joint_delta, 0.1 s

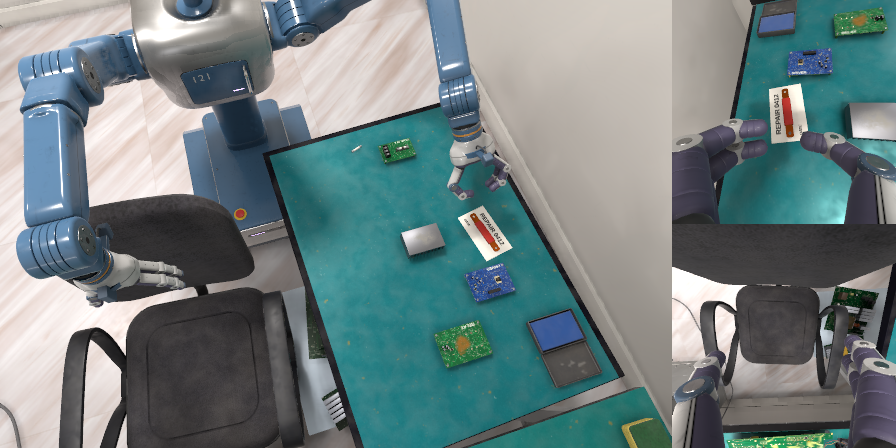R joints 135 0 44 0 -90 -90, 658 -226 206, 0 0 -100, 0 100 0, 126, tips 0 -75 146, 12 74 147, -12 74 147. L joints 165 51 98 -81 -35 113, 618 510 111, 60 20 -77, 4 -98 -22, 31, tips 0 25 129, 12 -24 130, -12 -24 131. Torso joints 481. Camera 937 72 958, -37 11 -92, 29 96 0

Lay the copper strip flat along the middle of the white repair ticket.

done
